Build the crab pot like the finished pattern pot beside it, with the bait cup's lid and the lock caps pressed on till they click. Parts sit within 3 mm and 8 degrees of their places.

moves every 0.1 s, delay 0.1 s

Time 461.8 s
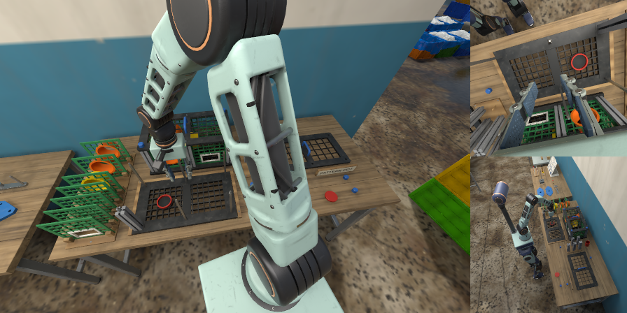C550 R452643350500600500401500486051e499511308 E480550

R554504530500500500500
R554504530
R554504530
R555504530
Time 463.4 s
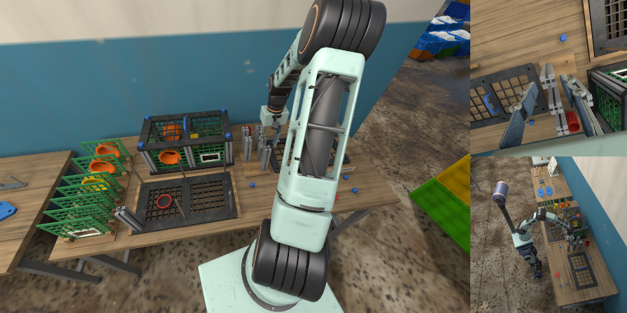C550 R539649395499600499401499486051e538524328 E480550

hold
hold
R500509501500500500494
R499518501e505510509
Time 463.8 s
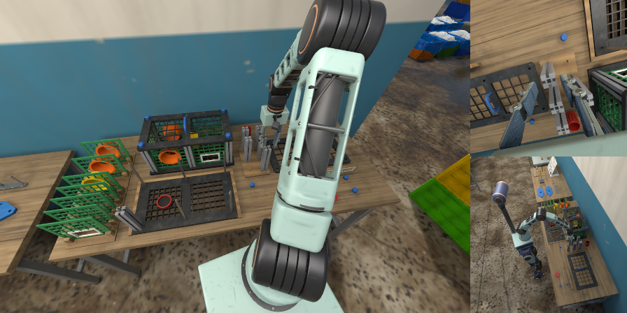C550 R539649395500600500401500486051e538523328 E480550

R499522501
R500521500
R500517500
R500511500
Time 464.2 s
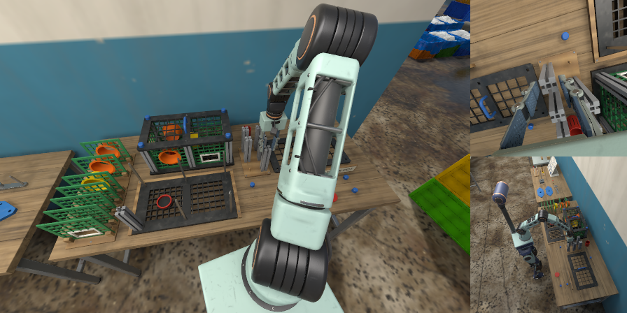C550 R539658396500600500401500486045e540528332 E480550

R500505500
hold
hold
R500500500500499500473
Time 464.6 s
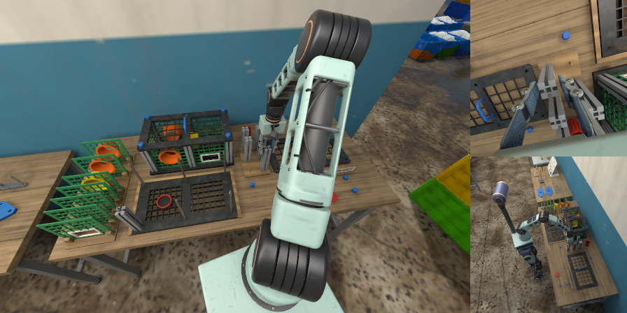C550 R539661396500600500401500486045e540530333 E480550

hold
hold
hold
hold
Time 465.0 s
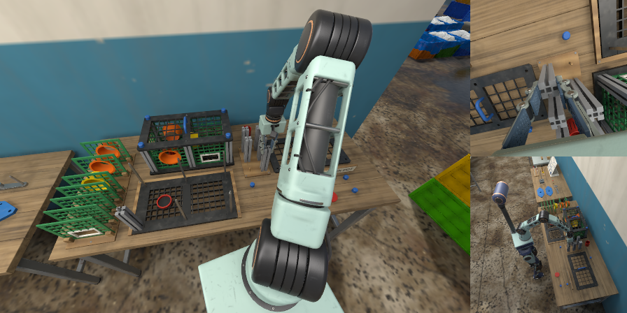C550 R539661396500600500401500485032e540530333 E480550

hold
hold
hold
R500486500
R498471499
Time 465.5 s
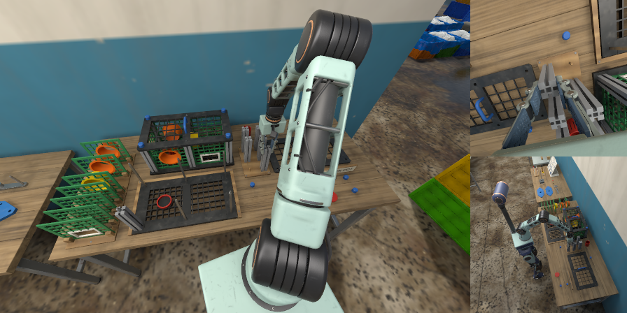C550 R539661396500600500401500485031e540530333 E480550

R489460492
R478458483
R465464474
R456474467
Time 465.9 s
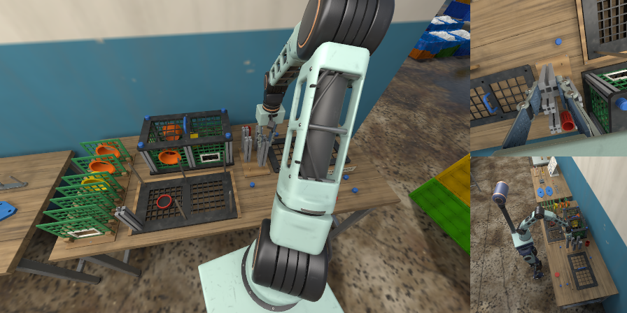C550 R532644391500600501401500485031e536520324 E480550

R452478464
R453478464
R453478464
R452479464
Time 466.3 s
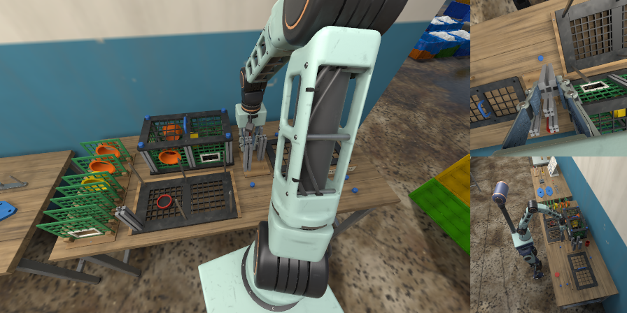C550 R511634375500600500401500485031e526509310 E480550

R453479465
R452478464
R453478464
R453479465
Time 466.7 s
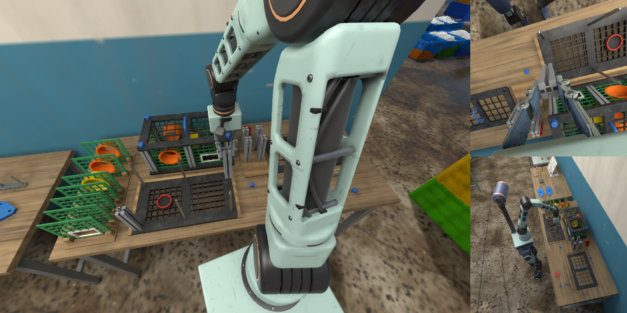C550 R490624360500600500401500485031e519503296 E480550

R453479465
R453479465
R452478464
R452478465
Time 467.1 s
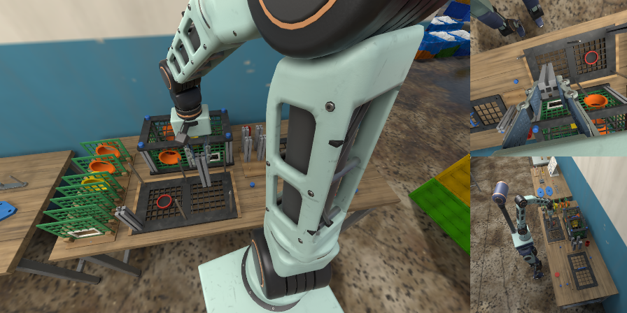C550 R469615344500600500401500485031e515500285 E480550

R454479466
R457481467
R467491475
R480501485
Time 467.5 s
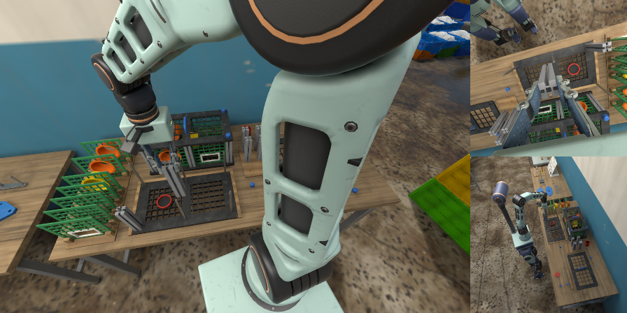C550 R450606330501600500401501485031e513500281 E480550

R490503494
hold
hold
hold
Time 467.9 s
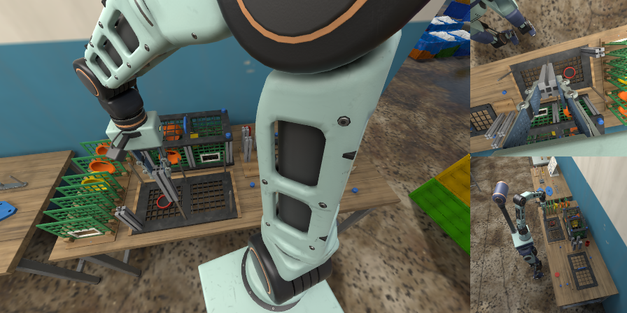C550 R446607327500600500401500485031e511500282 E480550

hold
R500506501
R501513501
R501515501
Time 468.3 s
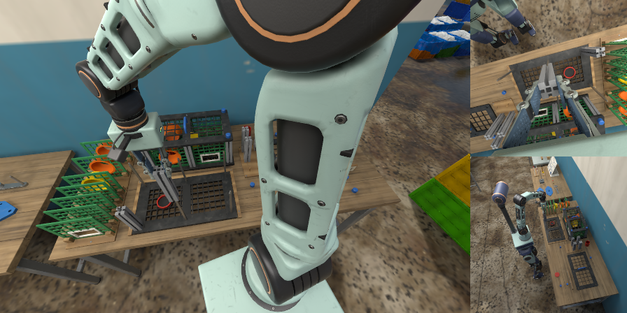C550 R446609328500600500401500485031e511500283 E480550

R500514501
R500516500
R500520499
R500530500e494505519
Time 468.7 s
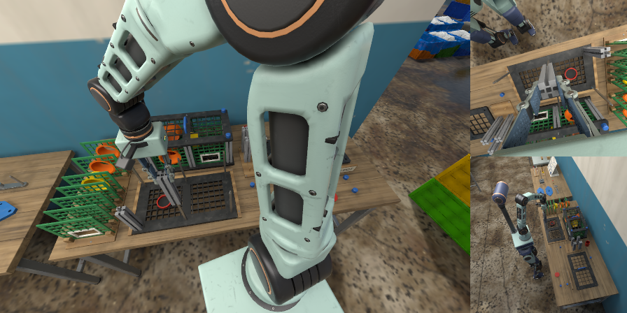C550 R446617328500600499401500485031e509501286 E480550

R500541500
R501549500
R501550500500500501500
R501550499
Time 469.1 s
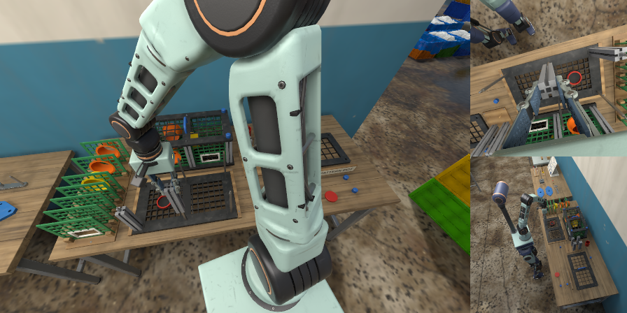C550 R446635328500600499401500485032e505505297 E480550

R500549500
R500541500
R500530500
R500519500
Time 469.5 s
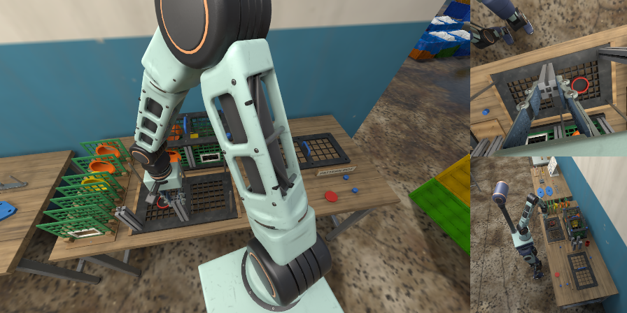C550 R446655327499600499401499485031e495513309 E480550

R500512500
R501505500
hold
hold
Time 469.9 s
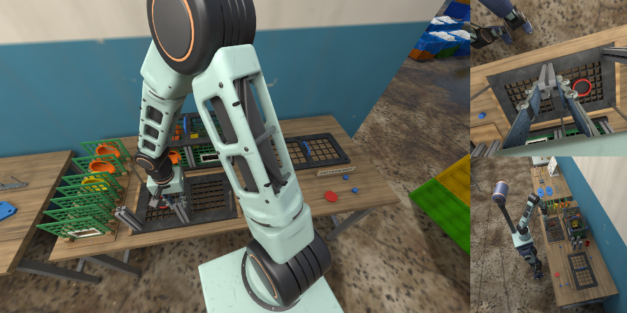C550 R446660328499600500401499485032e491516311 E480550

R500501500500500500518
hold
hold
hold
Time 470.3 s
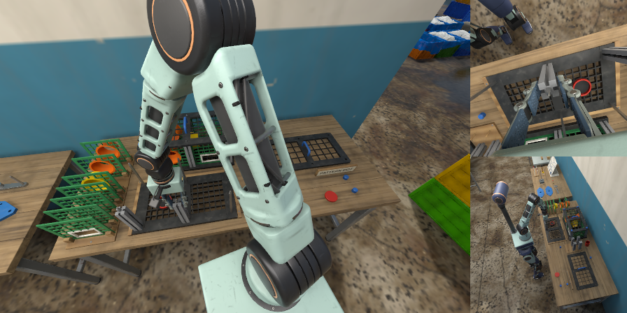C550 R446660328499600499401499486044e491516311 E480550

hold
hold
R500498500
R500487500
R501474501500500500503
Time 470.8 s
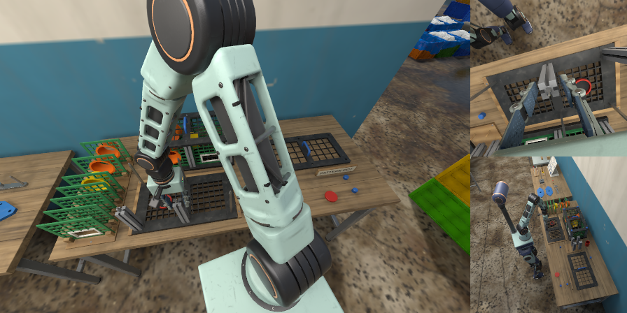C550 R446660328499600499401499485050e492516311 E480550

R506462507
R513458516499500500500
R524470530498500499500
R534488541497500499500e525500512
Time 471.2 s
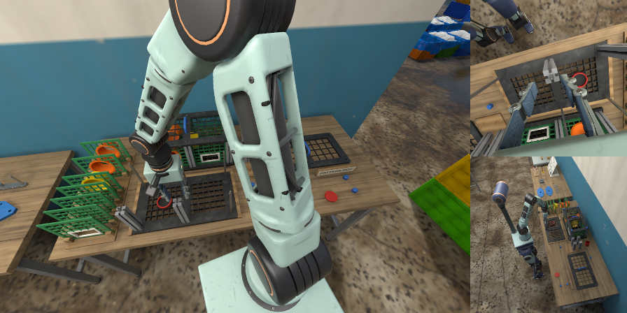C550 R449645331499600500401499485053e502509304 E480550

R539498548496500499500
R539500548497500499500
R538499547498500499500
R538499546498500499500
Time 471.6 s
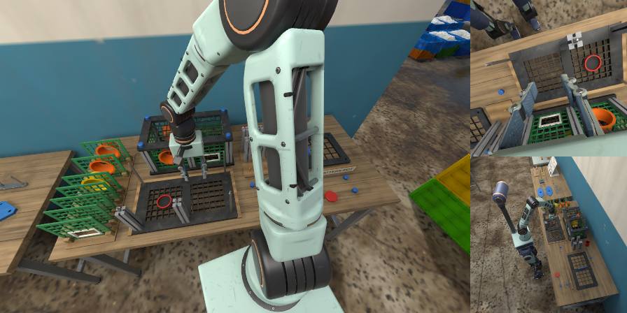C550 R465641350500600495401499485053e511510311 E480550

R539499547498500499500
R538500547498500499500
R537499546498501499500
R538499546498501499500
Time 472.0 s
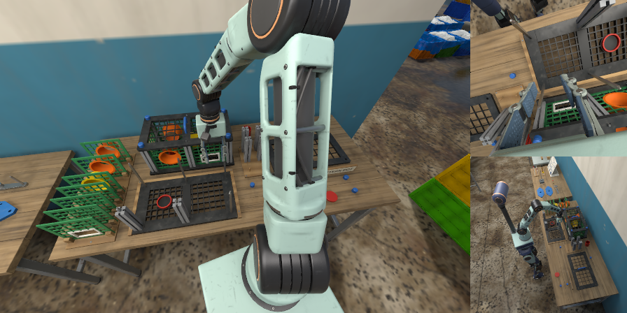C550 R483641370500600491401499485053e519515320 E480550

R539499547498500499500e518521524
R538500546498500499500
R539500547498500499500
R538501546498500499500
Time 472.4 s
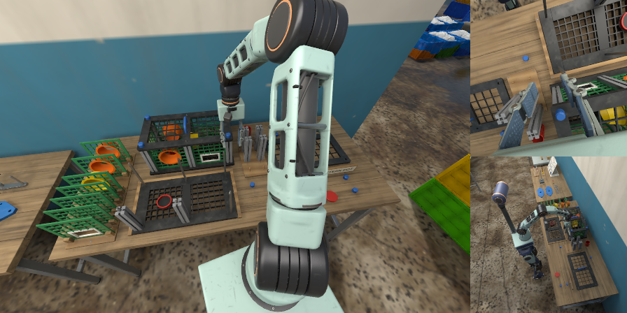C550 R500640391501599486401499486053e527525331 E480550

R536506544
R532513539499500499500
R519519524
R508522511
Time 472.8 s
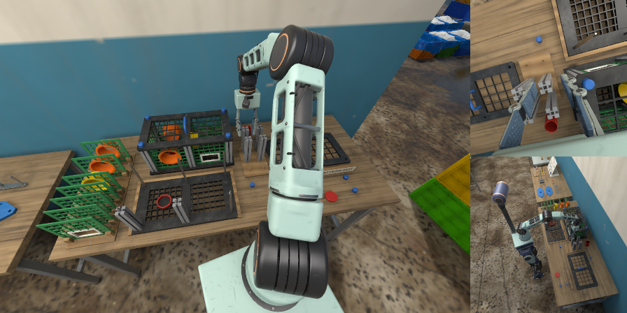C550 R516643409502598483401499486053e531539342 E480550

R501513503
hold
R499500500
hold
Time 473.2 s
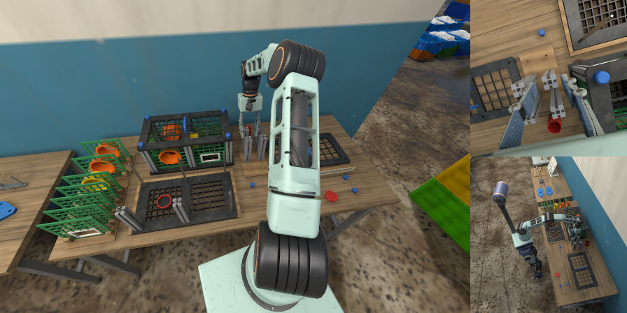C550 R518649412502598483401500486053e532544345 E480550

R500502500500500500492
R500509500
R499518500
R499523500
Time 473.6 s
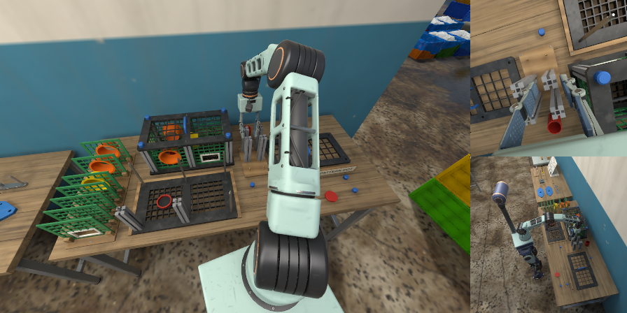C550 R518650412502599483401500486045e532545346 E480550

R500522500
R500517500
R500511500
hold
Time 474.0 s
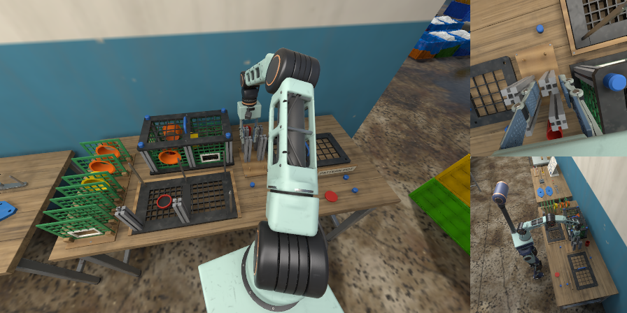C550 R518659412502598483401500486045e531549348 E480550

R500501500
R500500500500500500473
hold
hold
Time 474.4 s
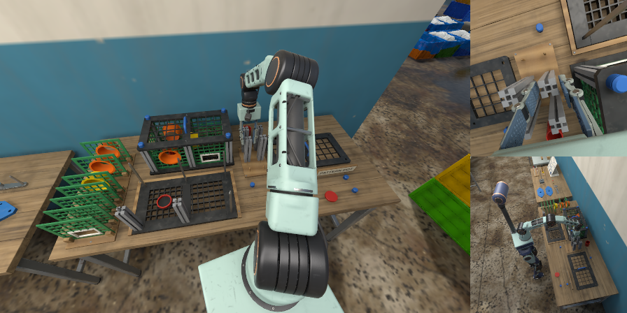C550 R518661412502599483401500486043e531550348 E480550

hold
hold
hold
hold
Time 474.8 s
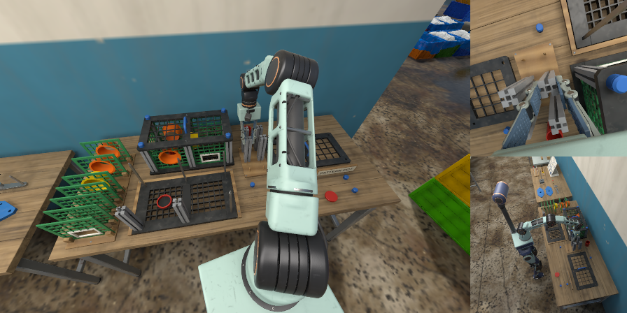C550 R518661412502598483401500486032e531550348 E480550

hold
R500487500
R500472500
R500457499e503479488
R499448497e503476486
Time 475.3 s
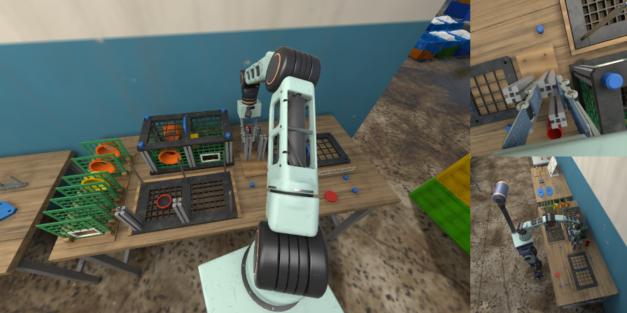C550 R518655412502599483401500486031e531547347 E480550

R498443492e501472482
R496443486
R493447477
R491451469
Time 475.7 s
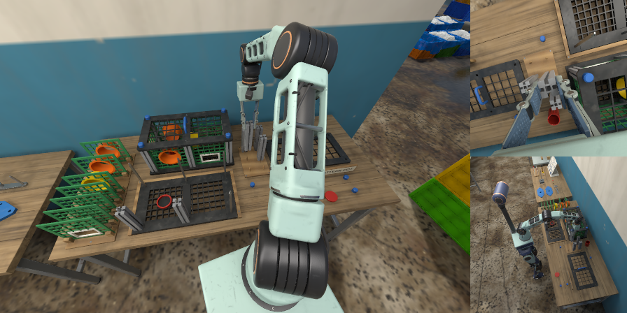C550 R517631408502599483401500486031e532534338 E480550

R490460461
R488468453
R486477447
R484485444
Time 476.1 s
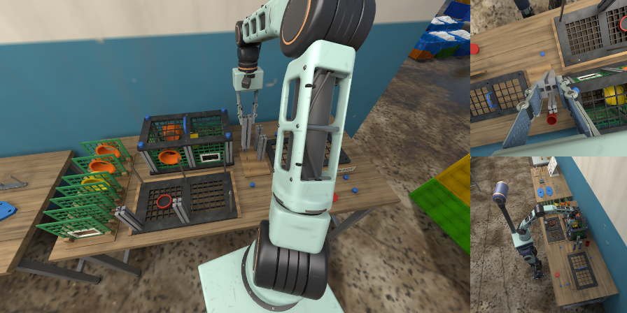C550 R512613392502599484401500486031e530517322 E480550

R484492443
R484495443
R484497443
R484498442
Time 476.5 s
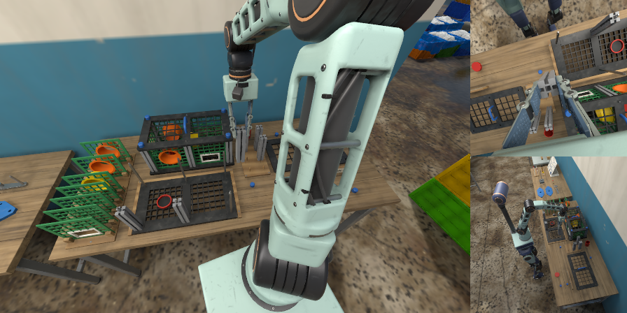C550 R505608367503599484401500486031e526505301 E480550

R485498444
R486498448
R489498459
R492499472
